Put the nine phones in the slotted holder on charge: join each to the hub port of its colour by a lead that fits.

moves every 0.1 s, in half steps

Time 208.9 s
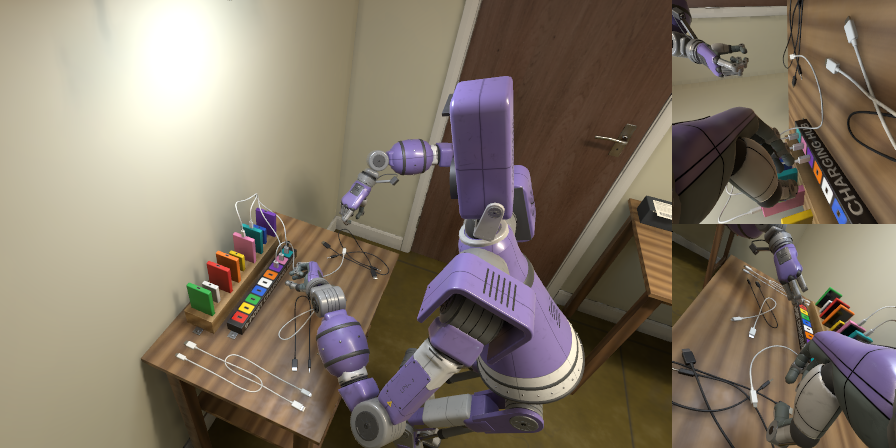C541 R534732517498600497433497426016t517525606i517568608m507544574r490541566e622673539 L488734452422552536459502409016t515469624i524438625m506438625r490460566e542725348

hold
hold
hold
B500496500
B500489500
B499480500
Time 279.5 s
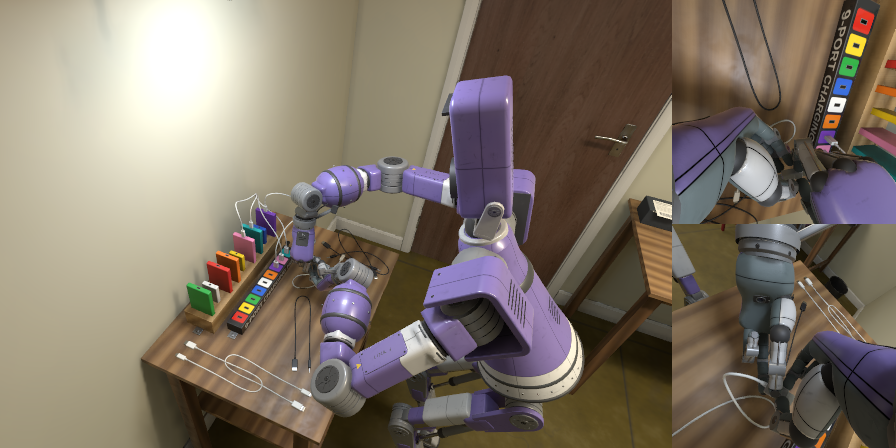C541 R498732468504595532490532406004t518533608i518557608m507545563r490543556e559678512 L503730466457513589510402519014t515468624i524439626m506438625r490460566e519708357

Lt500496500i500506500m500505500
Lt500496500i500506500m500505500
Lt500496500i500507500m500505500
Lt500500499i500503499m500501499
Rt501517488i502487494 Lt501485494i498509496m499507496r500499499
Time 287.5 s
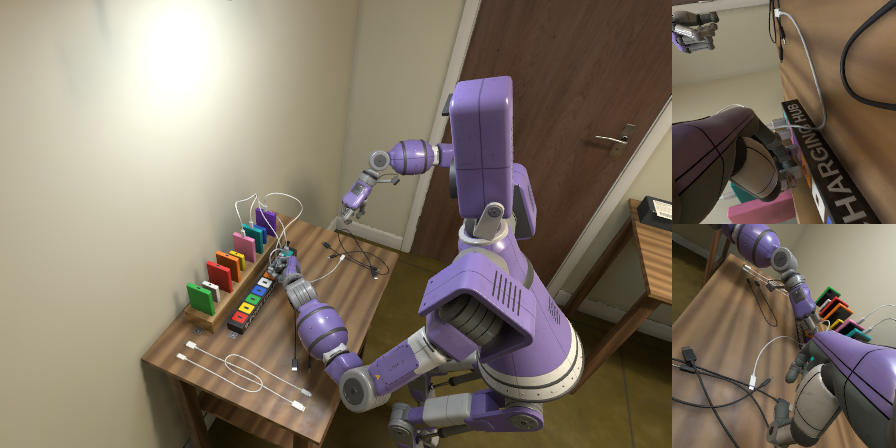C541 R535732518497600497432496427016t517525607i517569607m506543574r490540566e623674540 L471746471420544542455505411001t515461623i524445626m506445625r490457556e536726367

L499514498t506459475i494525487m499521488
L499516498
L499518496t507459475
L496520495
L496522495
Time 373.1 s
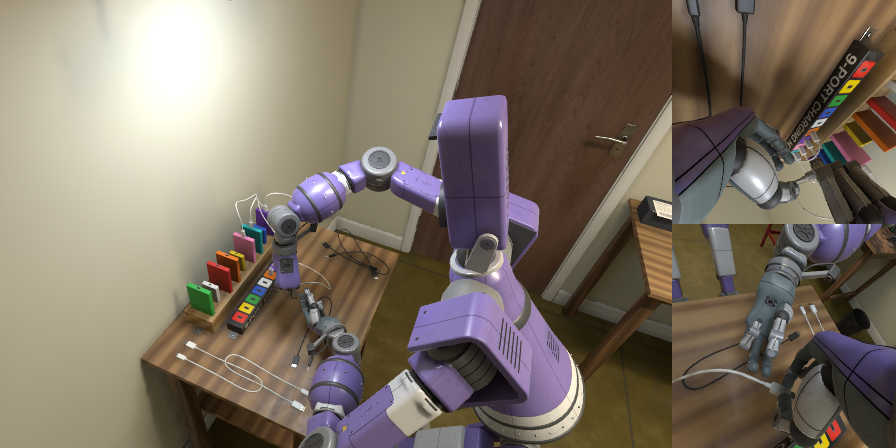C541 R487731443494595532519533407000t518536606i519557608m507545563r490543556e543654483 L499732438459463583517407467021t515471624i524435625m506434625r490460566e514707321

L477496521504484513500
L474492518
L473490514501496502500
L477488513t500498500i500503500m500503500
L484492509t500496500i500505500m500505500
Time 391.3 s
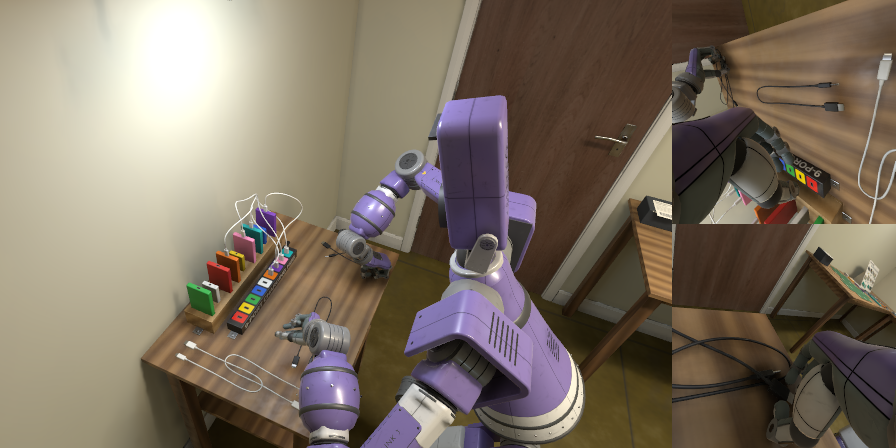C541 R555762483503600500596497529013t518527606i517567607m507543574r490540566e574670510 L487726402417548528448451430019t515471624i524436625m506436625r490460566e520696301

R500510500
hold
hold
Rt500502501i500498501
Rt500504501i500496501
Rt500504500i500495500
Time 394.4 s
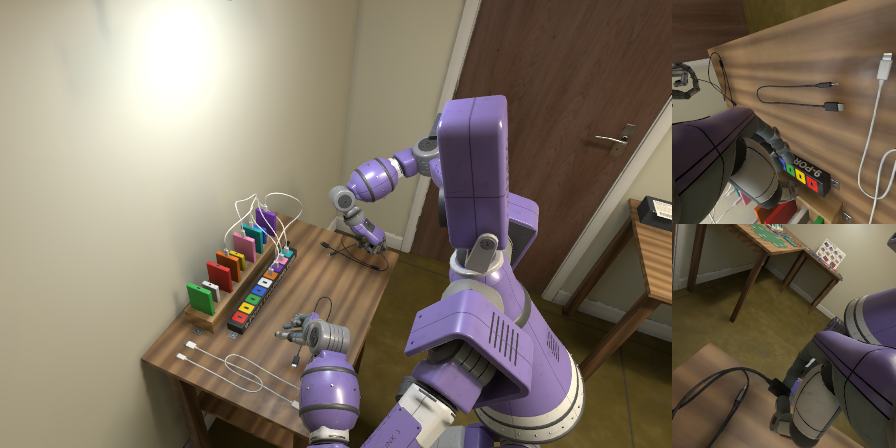C541 R548736487503600498591496460005t518533607i518559609m507545563r489543556e584660514 L487726402417548528448451430019t515471624i524436625m506436625r490460566e521696301

R479470514495560505500e538492510
R479464512494562510500
R481460514493560512500
R483456513492560517500
R483454513491558519500
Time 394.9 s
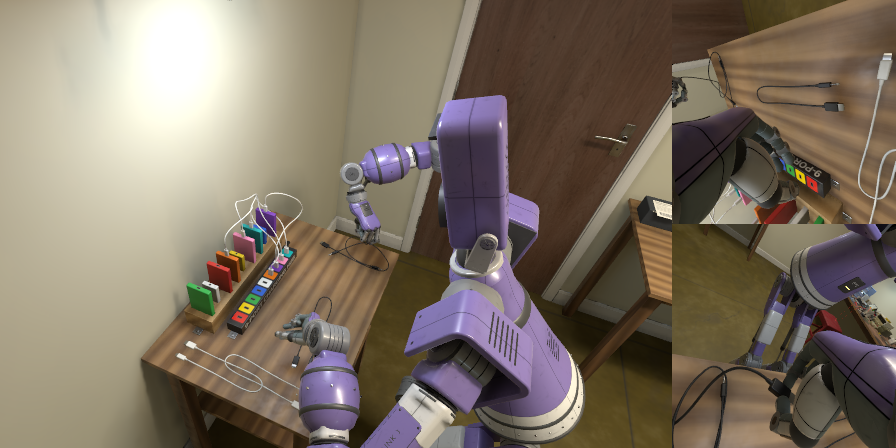C541 R542726490490599494558501418005t518533607i518559609m507545563r489543556e597659517 L487726402417548529448451430019t515471624i524436625m506436625r490460566e521696301

R484452511489556522500
R484450511489554522500
R484444511490554524500
R482426511488550530500
R484408509487542537500
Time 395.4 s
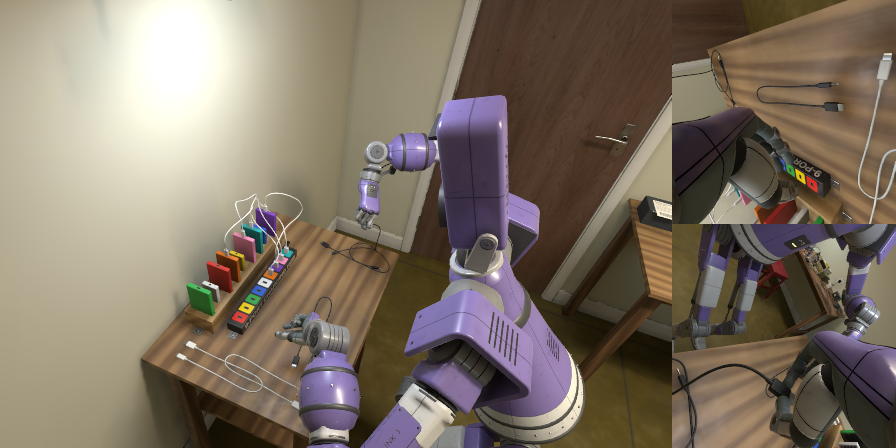C541 R537710493465593494515499401005t518533607i518559609m507545563r489543556e617659517 L487726402417548529448451430019t515471624i524436625m506436625r490460566e521696301

R487394506488528539500
R490386503489514543500
R492382502491500542500
R496382499493492541500
R496382499495488541500
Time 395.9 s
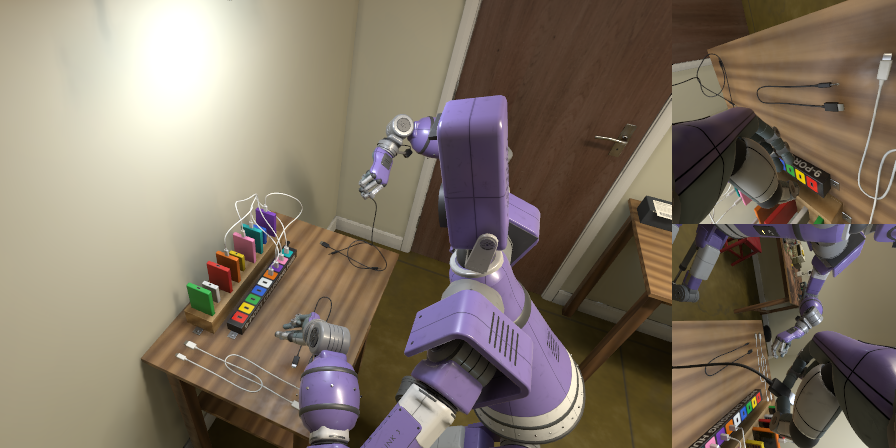C541 R533680493434574490509495401005t518533607i518559609m507545563r489543556e630659514 L487726402417548528448451430019t515471624i524436625m506436625r490460566e521696301

R496382499497486540500
R494382500497484540500
R494384500494480539500
R492386500493474535500
R490388501492470531500e455468509 Le499500498
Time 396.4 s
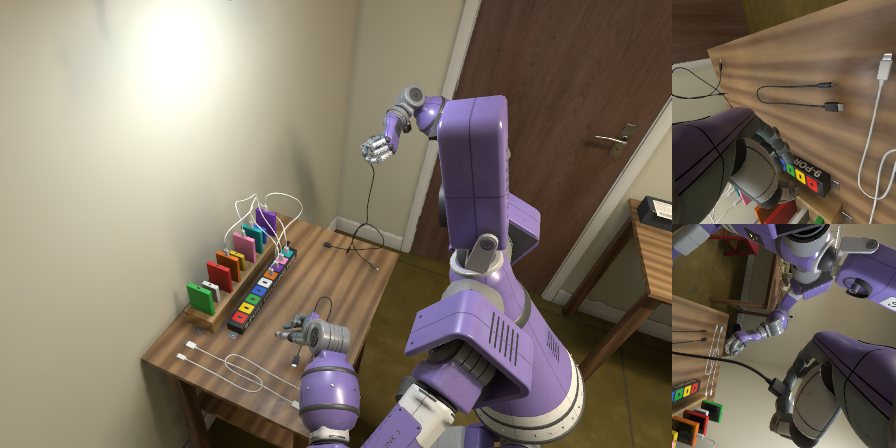C541 R531649492417548473529496404005t518533607i518559609m507545563r489543556e627656515 L487726402417548528448451430019t515471624i524436625m506436625r490460566e521696301

R489400499493470527500
R491416498493472521500e446476509
R491430498494472516500e436490508
R490424501494468516500e409498509
R488410501492460517500e378496501
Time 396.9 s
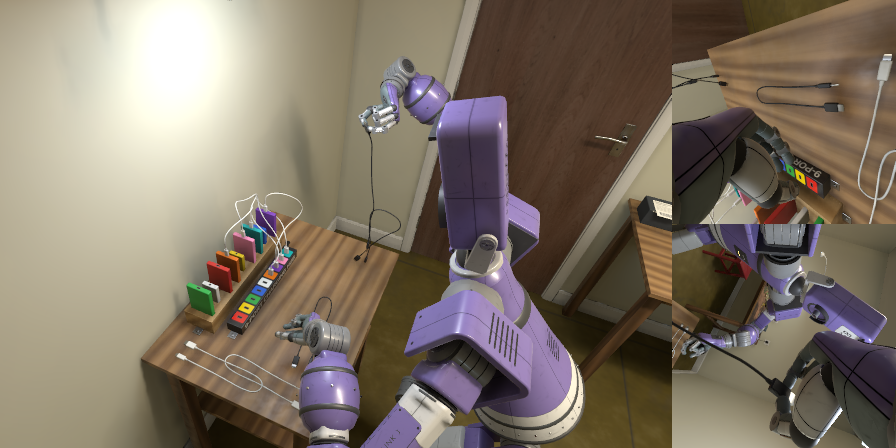C541 R529626491420532448554498416005t518533607i518559609m507545563r489543556e610651517 L487726402417548528448451430019t515471624i524436625m506436625r490460566e520696301

R487418499492460515500e379486492
R487438499493466510500e398478485
R493462498498480507500e442484485
R498484499
hold
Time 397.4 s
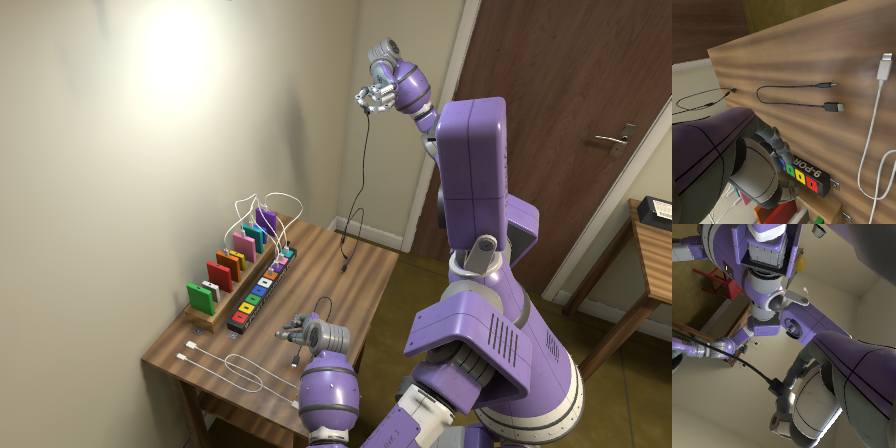C541 R528615490431524432570500429005t518533607i518559609m507545563r489543556e589647514 L487726402417548528448451430019t515471624i524436625m506436625r490460566e520697301

hold
hold
hold
hold
hold
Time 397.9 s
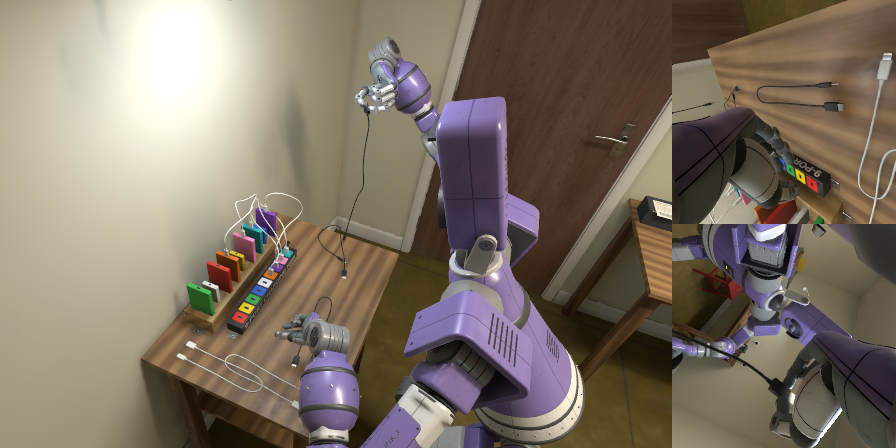C541 R528615490431524432570500429005t518533607i518559609m507545563r489543556e589647514 L487726402417548528448451430019t515471624i524436625m506436625r490460566e520697301

hold
hold
hold
hold
hold
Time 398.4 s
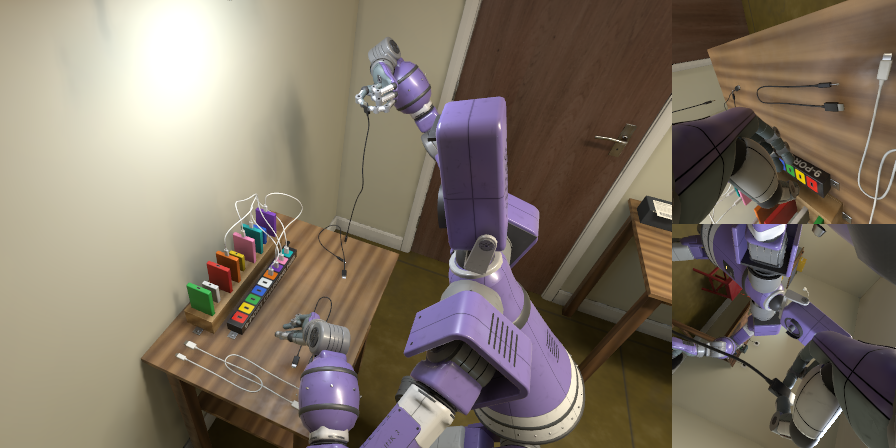C541 R528615490431524432570500428005t518533607i518559609m507545563r489543556e589647514 L487726402417548528448451430019t515471624i524436625m506436625r490460566e520697301

hold
hold
hold
hold
hold
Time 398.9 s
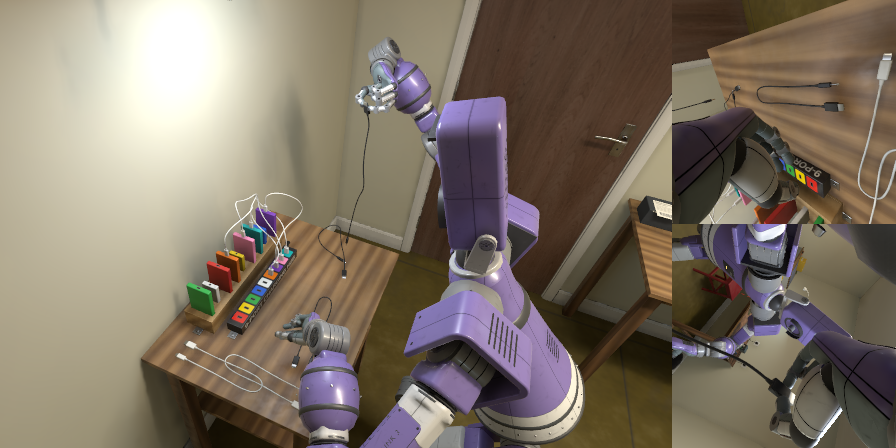C541 R528615491431524432570500428005t518533607i518559609m507545563r489543556e589647514 L487726402417548528448451430019t515471624i524436625m506436625r490460566e520697301

hold
hold
hold
hold
hold
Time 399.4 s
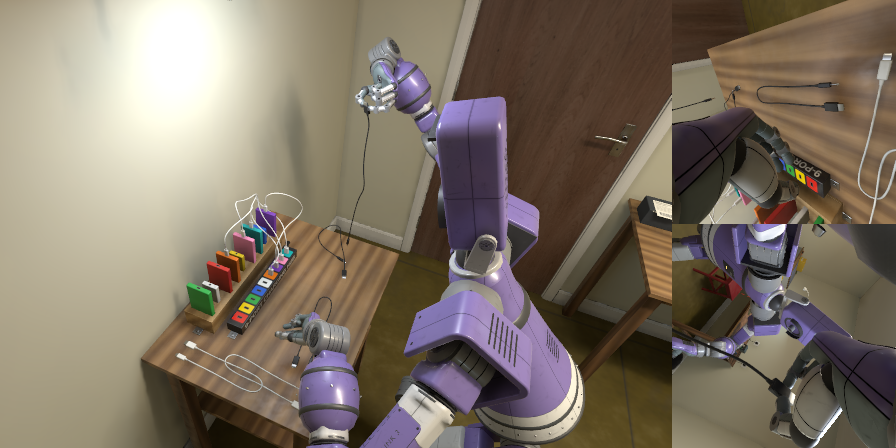C541 R528615491431524432570500428005t518533607i518559609m507545563r489543556e589647514 L487726402417548528448451430019t515471624i524436625m506436625r490460566e520697301

hold
hold
hold
hold
hold
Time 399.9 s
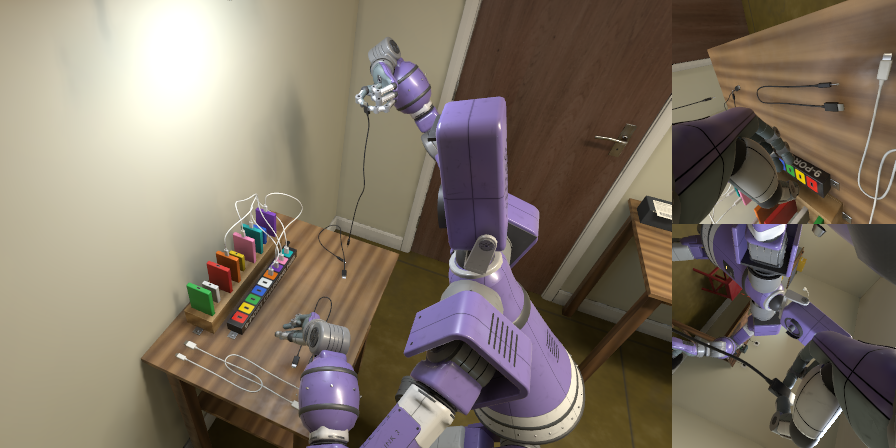C541 R528615490431524432570500428005t518533607i518559609m507545563r489543556e589647514 L487726402417548528448451430019t515471624i524436625m506436625r490460566e520697301

hold
hold
hold
hold
hold
hold
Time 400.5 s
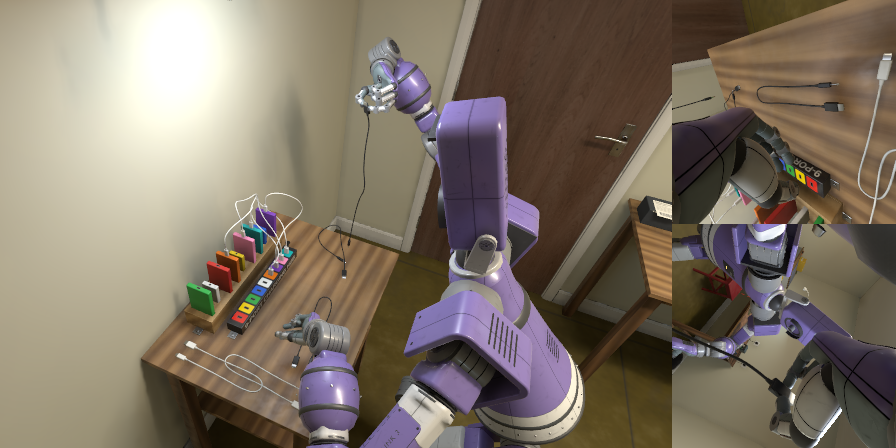C541 R528615490431524432570500428005t518533607i518559609m507545563r489543556e589647514 L487726402417548528448451430019t515471624i524436625m506436625r490460566e520697301

hold
hold
hold
R500504500
R499522496499500498500
R497542490e511536509
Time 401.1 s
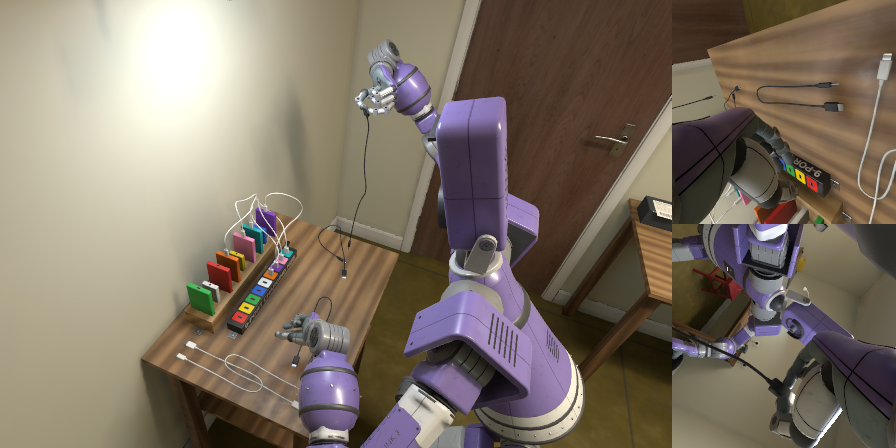C541 R527618490431525432570499428005t518533607i518559609m507545563r489543556e590648515 L487726402417548528448451430019t515471624i524436625m506436625r490460566e520697301

R496562487501500498500e513552509 Le502500499
R493572483503500495500e515550508
R490578472506500492500
R487578460506500492500
R485576452508500492500
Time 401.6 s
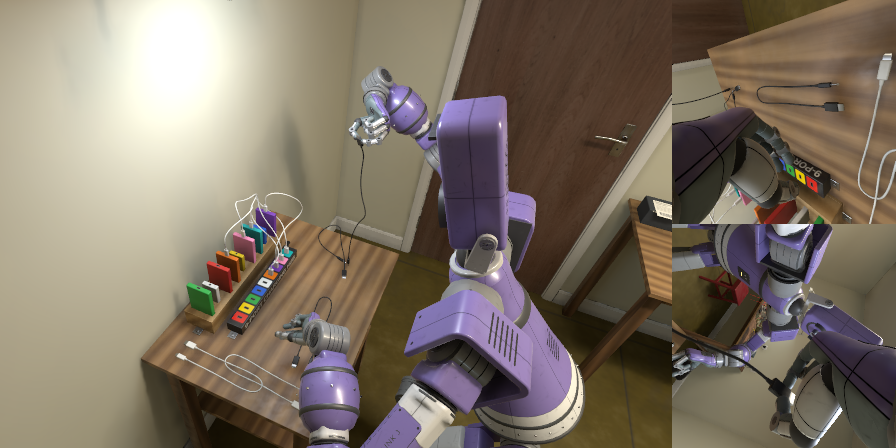C541 R525636483432530433570498428005t518533607i518559609m507545563r489543556e595660517 L487726402417548528448451430019t515471624i524436625m506436625r490460566e521696301

R483574449508500492500
R484576442509500489500e517518501
R486574444509502489500
R490576441511504487500
R493578438511508487500
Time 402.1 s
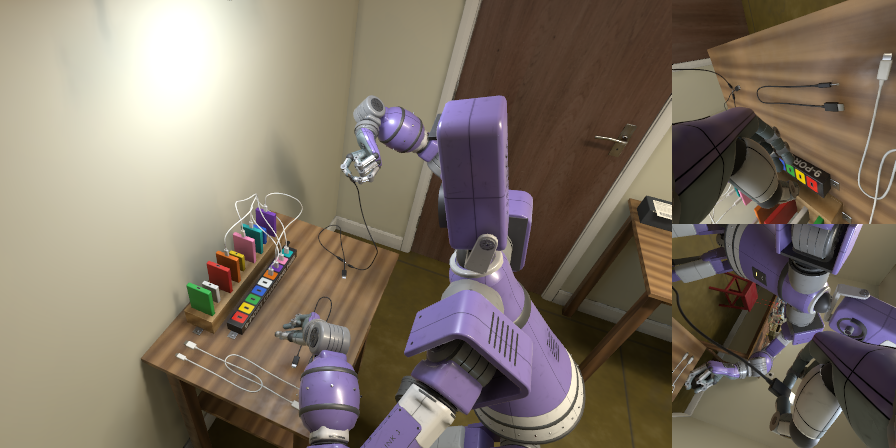C541 R522656468434543438568498427005t518533607i518559609m507545563r489543556e599665517 L487726402417548528448451430019t515471624i524436625m506436625r490460566e521696301

R499580436512510484500
R502584433513514480500e515506500
R503584431515514479500e508504500
R503584431514516477500e502504499
R501588431516520475500
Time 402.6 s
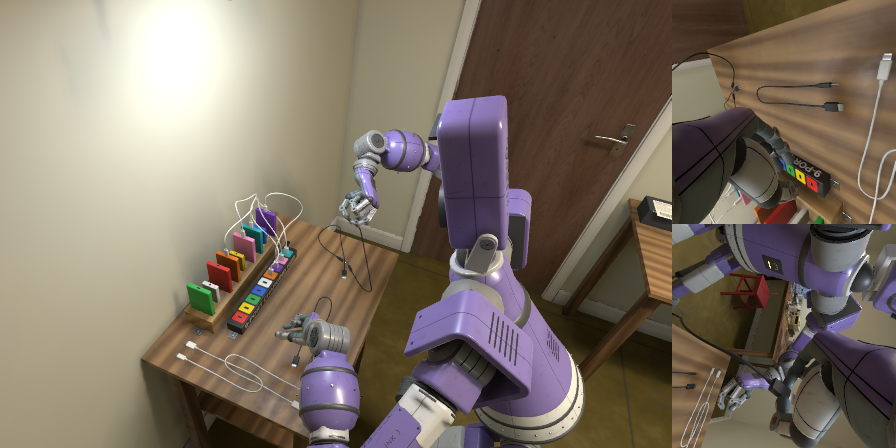C541 R522678451437561452558496418005t518533607i518559609m507545563r489543556e602668517 L487726402417548528448451430019t515471624i524436625m506436625r490460566e521696301

R496588435515526473500 L501500502501500502500
R486588442514532469500 L504502507500504508500
R478584450511538466500 L508506514499512517500
R468576461509542466500 L511510524495520528500
R463570471507542467500e447504490 L515512531496526537500
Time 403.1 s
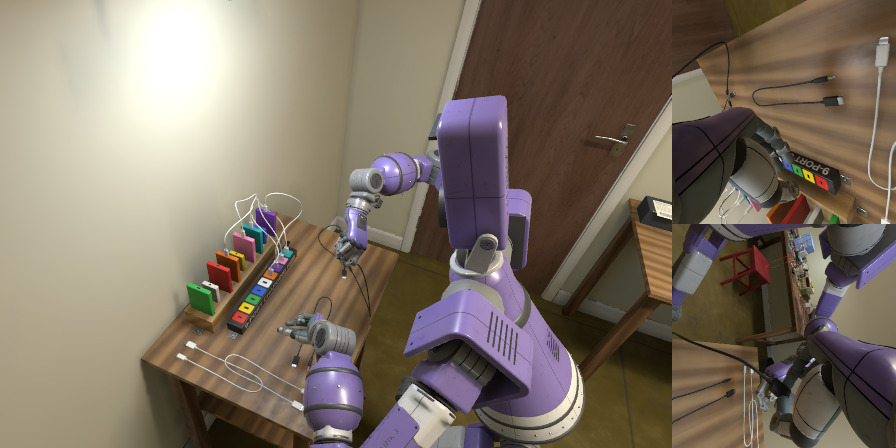C541 R518700439446581478529493404005t518533607i518559609m507545563r489543556e593671516 L488727406414536536449442436019t515471624i524436625m506436625r490460566e521699302

R458564476507544467500e443498489 L519514536495528543500
R455564481507546467500e434500481 L519514538495532547500
R449564487513542465500e425502475 L517516539495534547500
R442564493517536464500e411502465 L518514541495534547500
R434562502523530462500e403496457 L518516541495532547500
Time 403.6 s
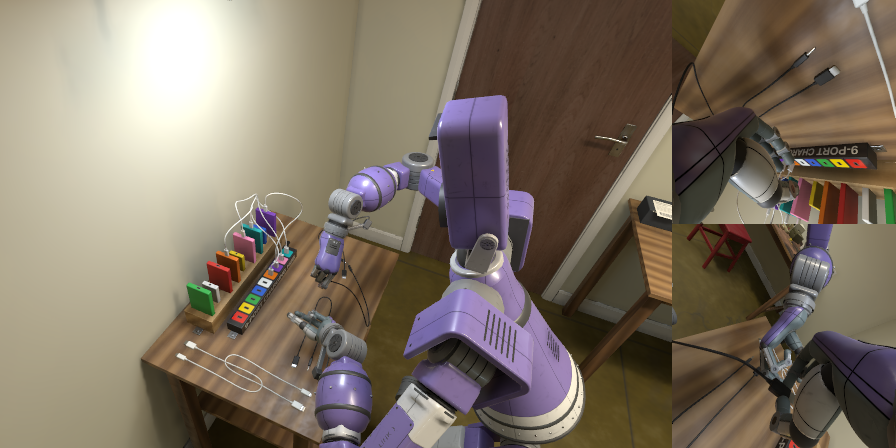C541 R506718437471596503493501400005t518533607i518559609m507545563r489543556e575672510 L493730417419504559462421453019t515471624i524436625m506436625r490460566e524705305

R429560512527522463500e399496445 L516516541495532547500
R426552519530512465500e401490436 L513514538495532547500
R427548522532506466500 L513512540495534547500
R437540520527504472500 L513514538494532545500
R452530515521504478500 L512510534495528541500
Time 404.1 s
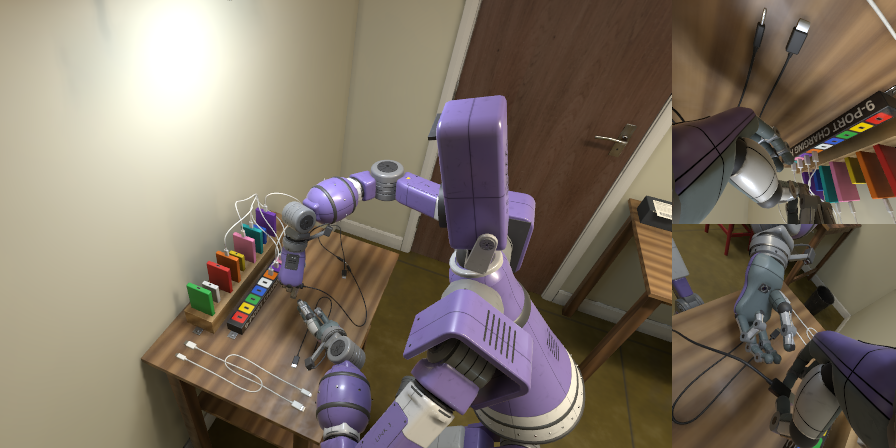C541 R490730442500596529488528405005t518533607i518559609m507545563r489543556e552670494 L497732428443478579486408465019t515471624i524436625m506436625r490460566e524710309

R474516510513502488500 L510508528497524534500
R491506505 L508506521498518523500
L503504512499508513500
L501502504499502504500
L500500500
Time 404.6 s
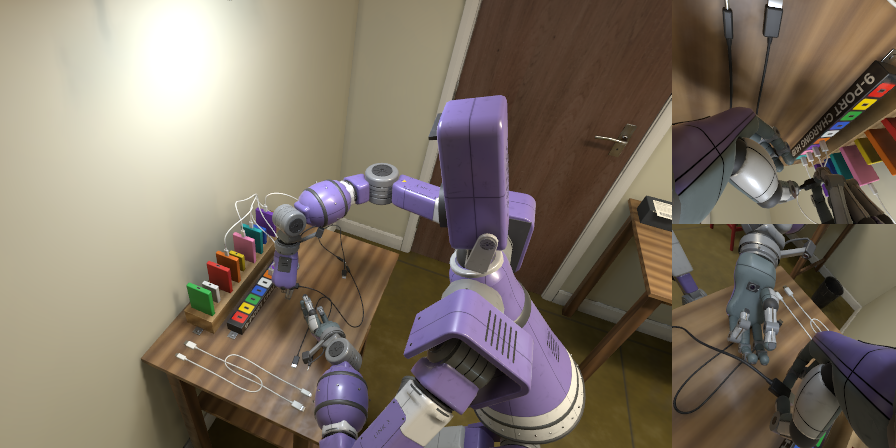C541 R488732443503594533489533406005t518533607i518559609m507545563r489543556e547670489 L499733432455472585497406467019t515471624i524436625m506436625r490460566e524711312

hold
hold
hold
L492494508500508492500
L480488516500516485500
L472486525500516484500
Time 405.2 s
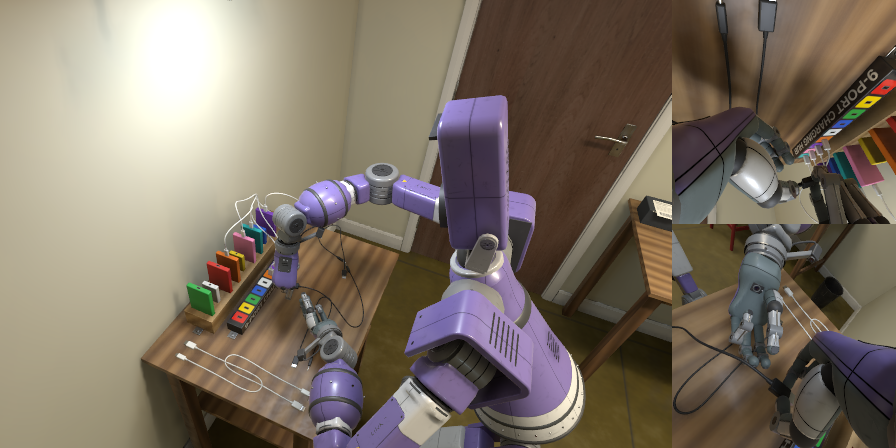C541 R488732443503594533489533406005t518533607i518559609m507545563r489543556e547670489 L498732433458474587490406467019t515471624i524436625m506436625r490460566e519707312

L471488529499512488500
L476488532500508492500
L480490531t500497500i500501500m500502500
L489496520t500495500i500504500m500505500
Lt500495500
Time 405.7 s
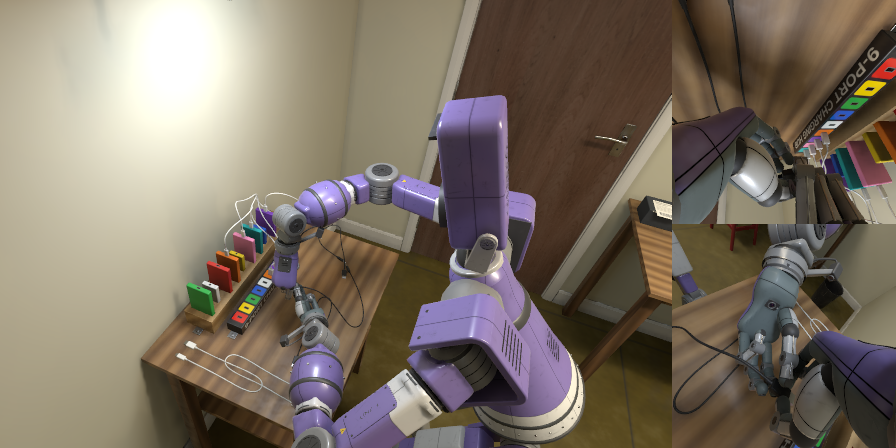C541 R488732443503594533489533406005t518533607i518559609m507545563r489543556e547670489 L492730440462476589482407468015t515468624i524437625m506438625r490460566e511701319

L500500500t500495500i500504500m500505500
Lt500496500i500504500m500505500
Lt500496500i500504500m500505500
Lt500501500i500504500m501500500
Lt500499499i499500500m500501499
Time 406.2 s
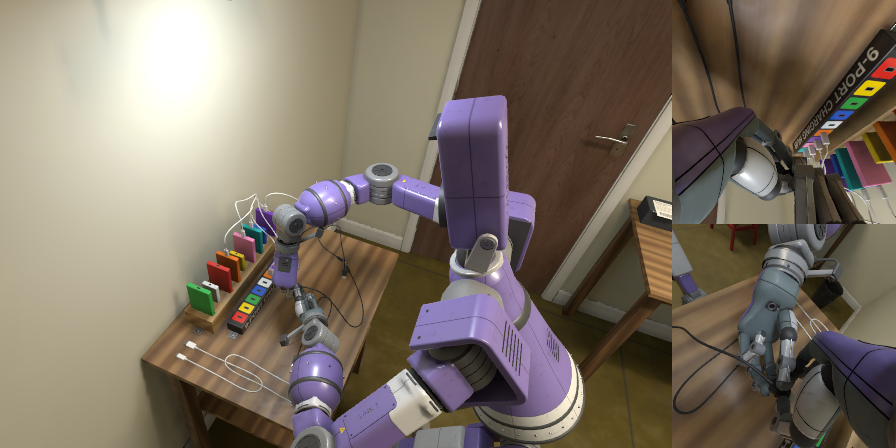C541 R488732443503594533489533406005t518533607i518559609m507545563r489543556e547670489 L492730440462477589482407468006t515464625i524443625m506443626r490460566e511701319

Lt501483494i498506498m499508496r500500498
Lt503469486i497513494m499515492r500500497
Lr500500497
Lm499515492r500500497
Lt503472487i497512495m497516492r500500497
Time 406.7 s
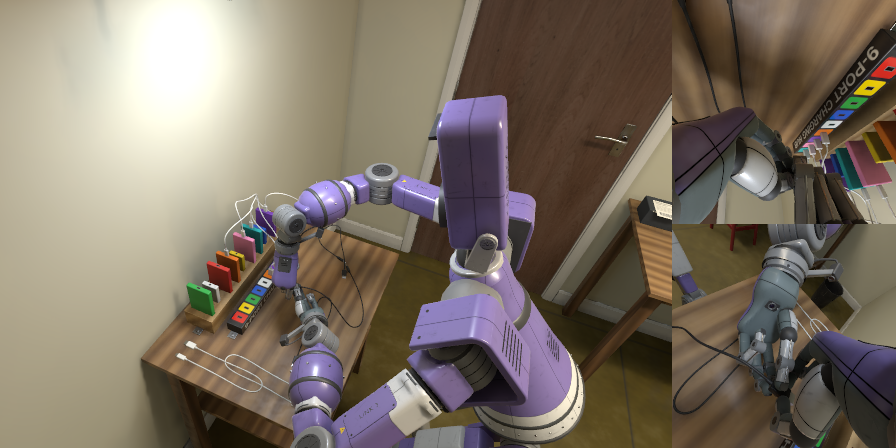C541 R488732443503594533489533406005t518533607i518559609m507545563r489543556e547670489 L492729440462477589482407468002t516461624i524444625m509444625r490460563e510701319

Lt503471486i497513495r500500497
Lt503470485i497513494m495516491r500500497
Lt504469485r500499497
Lt504469484i498514494m495517491r500499497
Rt501508496i502491495 Lt504467483m495517490
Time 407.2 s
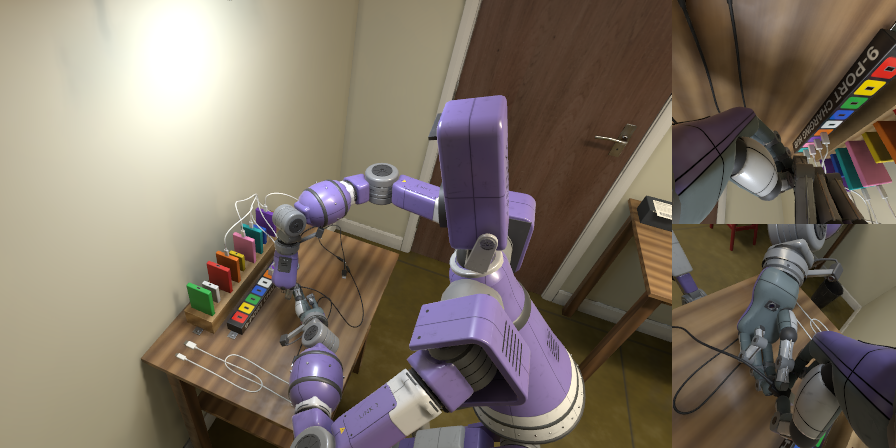C541 R488732443503594533489533406005t518533607i518559609m507545563r489543556e547670489 L492729440462477589482407468002t516461624i523445625m509444625r490459558e510701319

Rt500499500i500499500 Lt504465481i497515493m495519489r500499498
Ri500501500 Lt505463479i496517492m496520488
Rt500498500i500502500 Lr500499499
Rt500498500i500502499 Lr500499499
R500500500t500497500i500502499
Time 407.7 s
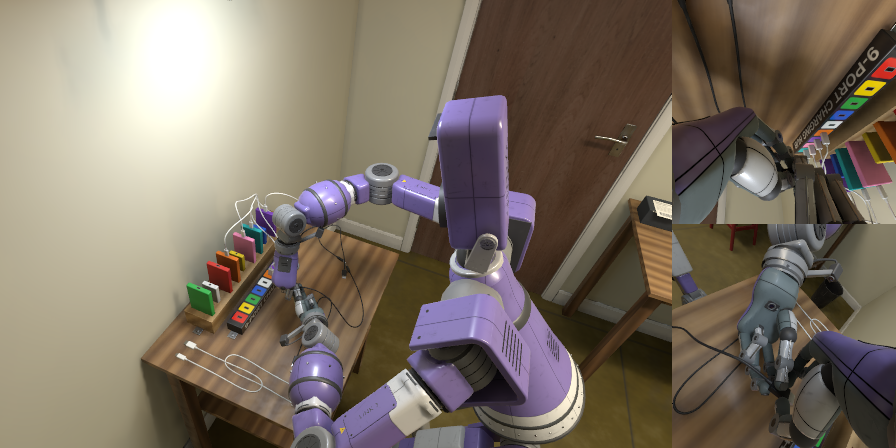C541 R488732443503594533489533406008t518531607i518562609m507545563r489543556e547670489 L492730440462477589482407468001t516461624i525445625m505444625r490458556e510701319

Rt499493501i499508499m500499504r500499504
Rt500495500i499509499m500498507r501498506
Rt499497499i499506499m500499508r501498507 Lt504465481m500518490
Rt500500499i500500499m500500506r500499505 Lt502472487i495513495m500514493r500499500
Ri500498500m500501504r500500504 Li495512495
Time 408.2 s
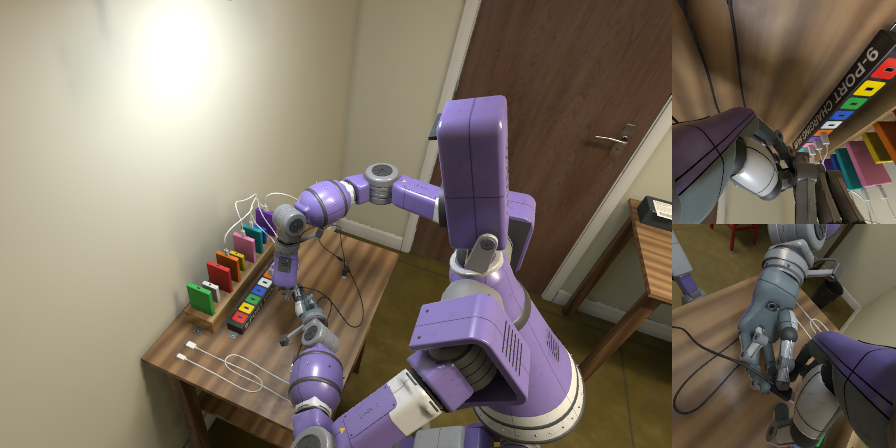C541 R488732443503594533489533406017t517525606i517570607m507543571r490540563e547670489 L492730440462477589482407468001t517461624i526444625m505445625r490457555e510701319

Rm500500503
Li496514494
hold
R496494499
R491484496
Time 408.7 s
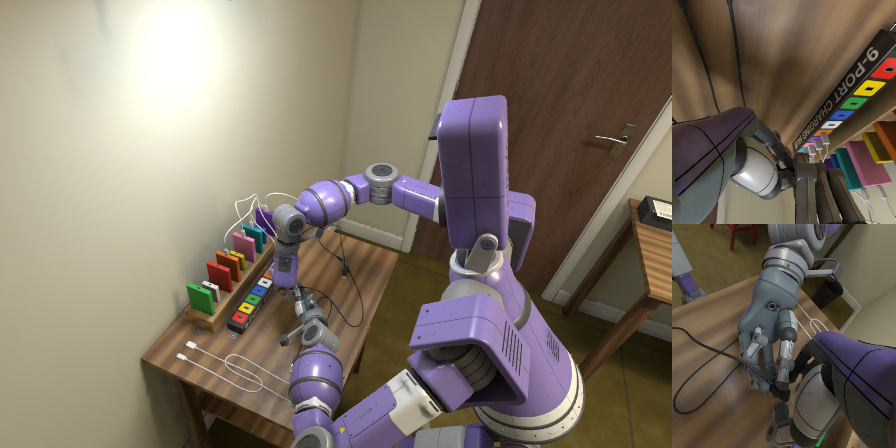C541 R488731443503594533489533406016t517525606i517569608m507543574r490541565e547670489 L492730440462477589482407468001t517460624i523443625m504446625r490456555e511701319

R488472503
R490466517
R499460542498502501500 L499500502501498496500
R513456567496508501500 L496502509505492488500
R535470586490516503500e566486566 L490502515510486476500
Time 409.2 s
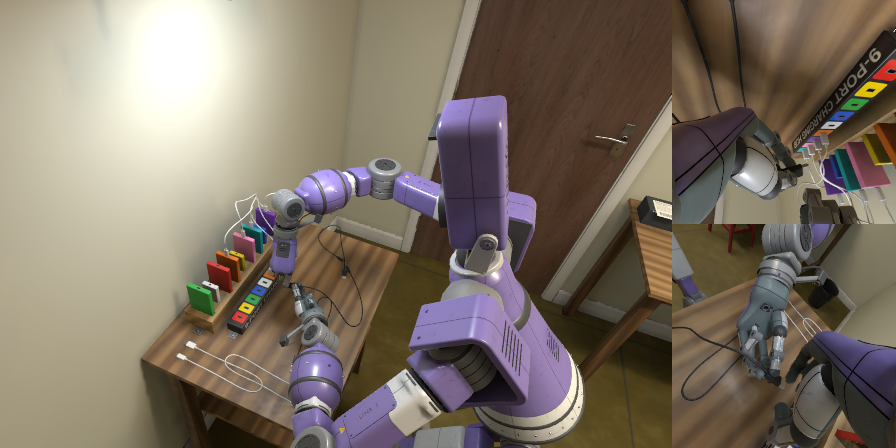C541 R487722450504595531486531406016t517525606i517569608m507543574r490541565e550666493 L491730441459477588480408466001t517460624i523443625m504446625r490456555e511702319

R559496591485526506500e599500584 L487502520515480465500
R577516590481534507500e624518588 L482502526519476457500
R583524589479538508500e636524576 L481502530522474452500
R584526591477538508500e640518562 L480502531523472450500
R583528589479536508500e640512546 L479502529521472450500
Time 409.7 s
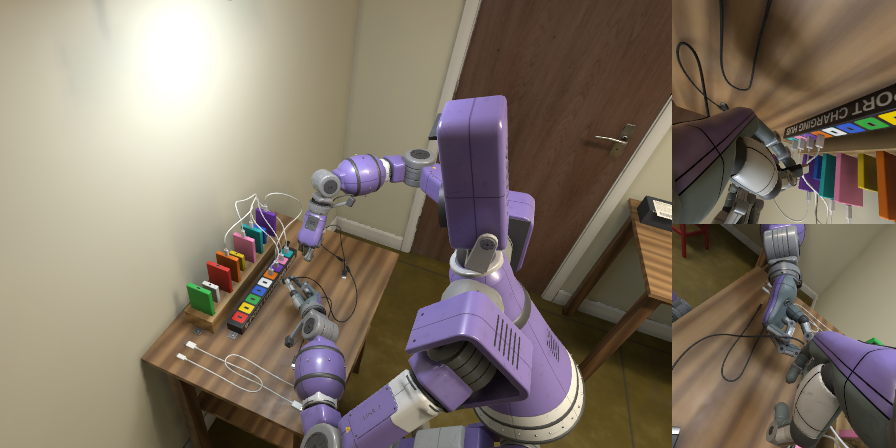C541 R505725473503599514458514410016t517525606i517569608m507543574r490541565e580669512 L486730447435483574457428446001t517460624i523443625m504446625r490456555e517713327

R583528587480536510500e636506532 L479500529521472450500t502471485i498516493m501514492
R577526582482534509500 L478498531521472450500t502473487i498515494m501514493
R568522570483530507500 L478500531523472450500
R553516556487524504500 L475500530523472448500m504511494
R533512536492514502500 L477500529521472448500
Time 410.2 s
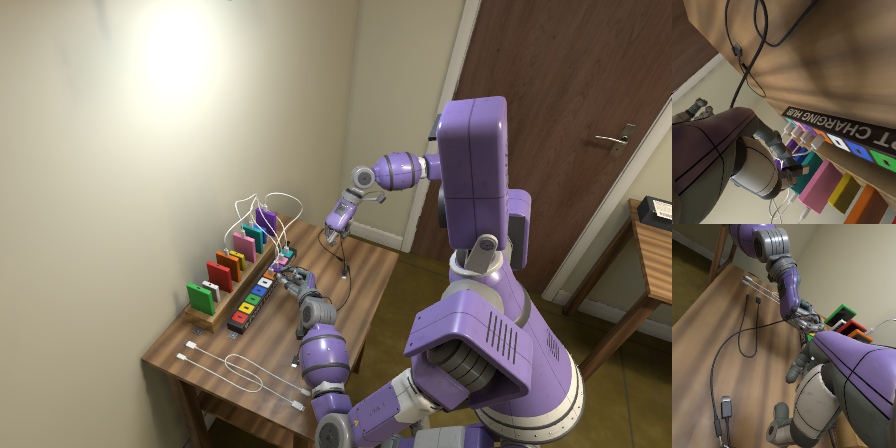C541 R523731491498600499434498425016t517525606i517569608m507543574r490541565e609670517 L479731454416505554449463423000t517460623i524443626m502448624r490456555e524724339

R515506517496506501500 L475496530521472450500
L475502530522472452500t500472486i496516493m500513493
L475506528521474455500t499473487m499511494
L475518524515480465500t499472486m500511494
L474534518509488481500t499474487i498517493m501508495
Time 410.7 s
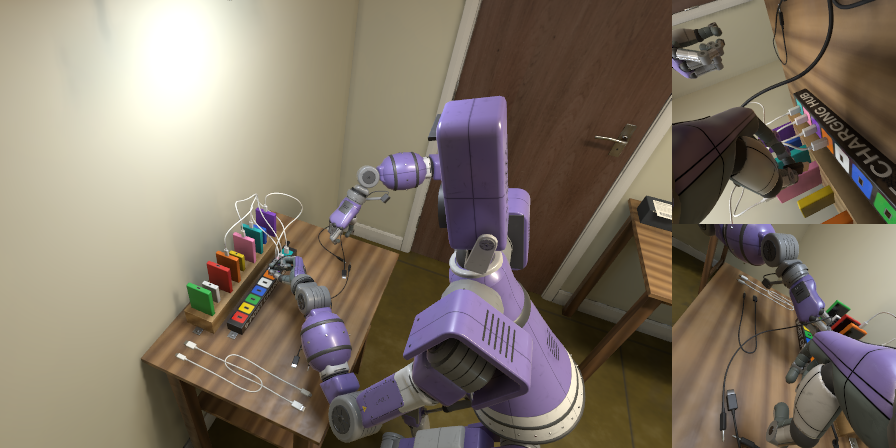C541 R525732493498600497432496426016t517525606i517569608m507543574r490541565e612669517 L473734460413532537460497409000t519458623i523441626m502451623r490456555e531729354

L475546513504494491500
L480548510
L486534508
L492520502
hold
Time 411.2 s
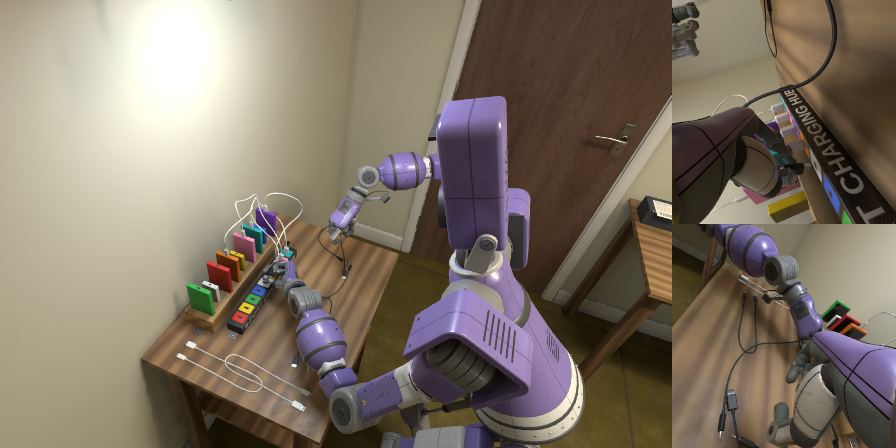C541 R525732493498600497433496426016t517525606i517569608m507543574r490541565e612669517 L468743463413535536462500408000t519458623i525441626m503450623r490456555e531729357

hold
hold
R483494484504494499500 L502484499
R467486464509486495500 L506470498
R446476440513476494500 L519468493
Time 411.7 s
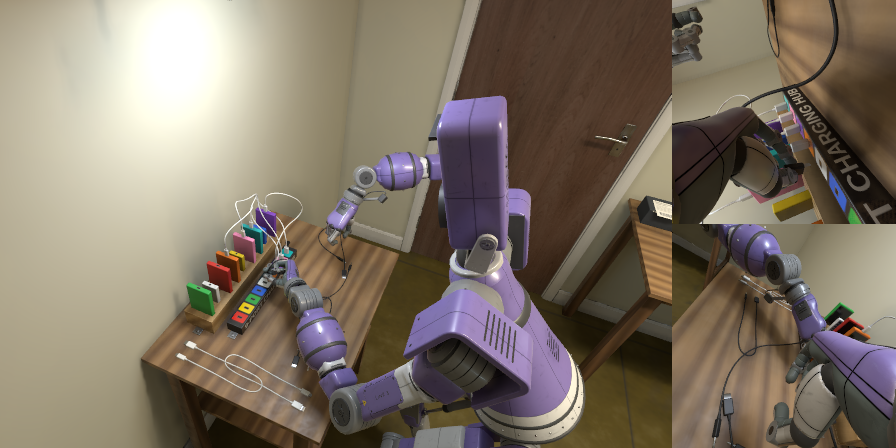C541 R522731490499600500436499423016t517525606i517569608m507543574r490541565e608670517 L469740462413535536462500408000t519458623i525441626m503450623r490456555e531729357

R431470426517470493500e394498492 L539478483
R420464414518466491500e372492482 L570484470e554528470
R419462411520464490500e362486468 L589486461499502504500e568532460
R416462407520464490500e358482453 L584490458491510521500t500473486m502510494e550522449
R418464409521464492500e365476440 L562492462482518538500t501469483i495519491m502512493
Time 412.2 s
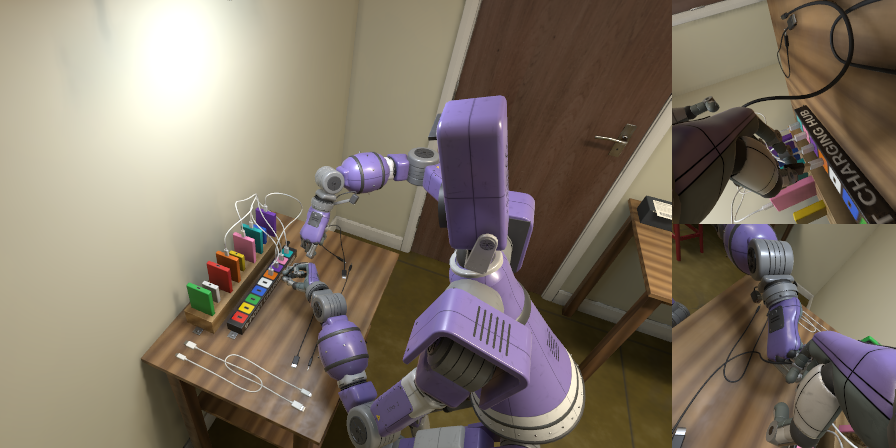C541 R503722470504599516461516409016t517525606i517569608m507543574r490541565e576668511 L485736455413531537459496409000t520458623i525441626m504450623r490456555e542734348

R419466413521464492500e369474427 L535494469476522548500t501466480i495521490m500513492
R427468419519466493500e384476418 L514496475475522551500t500464479i494523490m499513492
R441474431515472494500e408478424 L504498478473524553500t500468482i493520491m500510494
R457480450512480497500e438480441 L503496481473524553500t505469481i489519492m499509495
R478492473506490498500 L503498481473526553500t504472484m499508496
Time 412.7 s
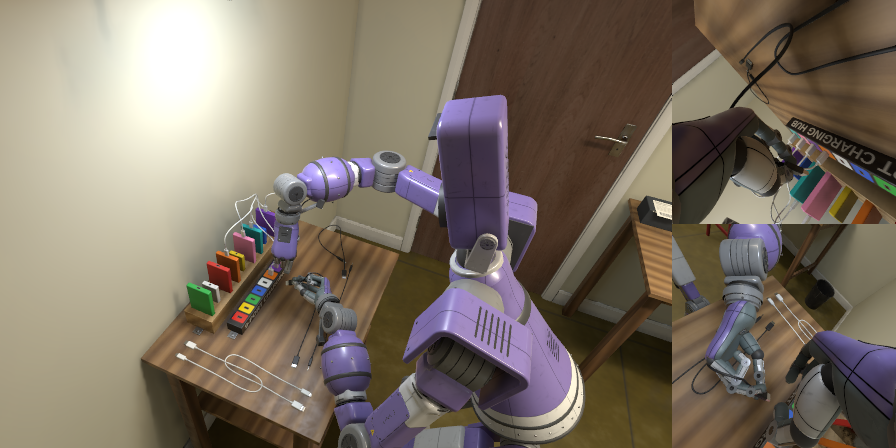C541 R486715452504595532487532406016t517525606i517569608m507543574r490541565e549662492 L491734449414502551453456423000t516453622i524439627m505457619r490456555e535729335

L500496479473526553500t503478489i497521492m500503499
R498498501500500500500 L500494479473524553500t503475486i496522491m500504498
L501494481475524553500t502476487
R500500500 L500496479475524553500t503478489i494519493m500503499
L500496477473524553500t503483492i494517494m501501500
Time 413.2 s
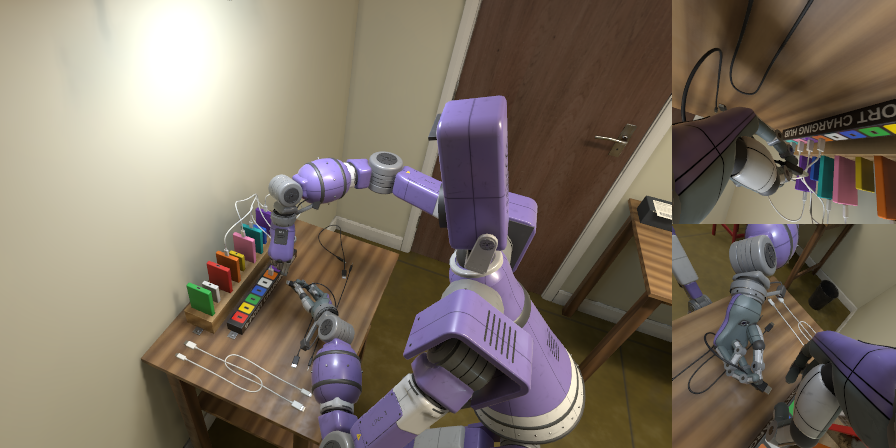C541 R485714451504594533489533406016t517525606i517569608m507543574r490541565e548662491 L492731444433479571469421447000t515452621i527441626m504457620r490456555e524719326

L500494479475522551500t503481490i494518493m501502499
L499492482476522546500t503478489i494519492m500504498
L498494486481518536500t503478488i494520492
L499496490487512527500t504477488m500505498
L500498494492506515500t504477487i494521491
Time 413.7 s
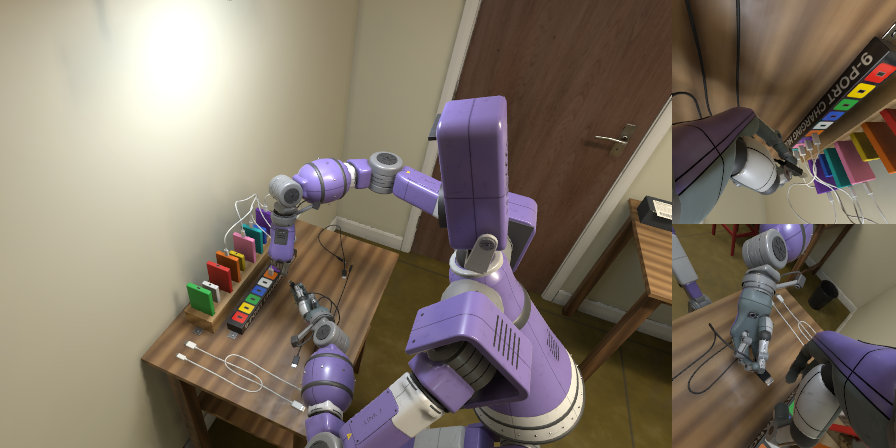C541 R485714451504595532489533406016t517525606i517569608m507543574r490541565e548662491 L492730441455473585493406466000t515452622i525440627m504456620r490456555e516709320

Lt504476487m500505497
Lt502474485i493523490m498507496
Li490522491
hold
hold
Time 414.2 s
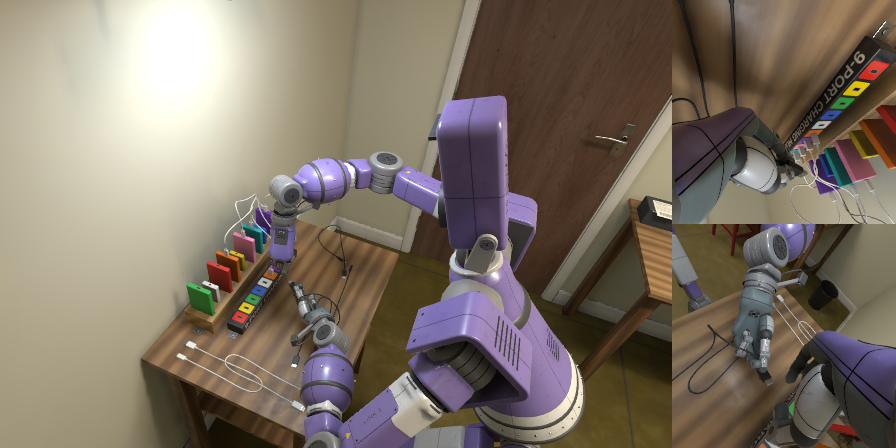C541 R485714451504595532489533406016t517525606i517569608m507543574r490541565e548662491 L493730440456473586495405468000t517453622i519437627m505462618r490456555e516709320

Lt502477488i501525491m500499501
Li503524491
hold
Li500525491
hold
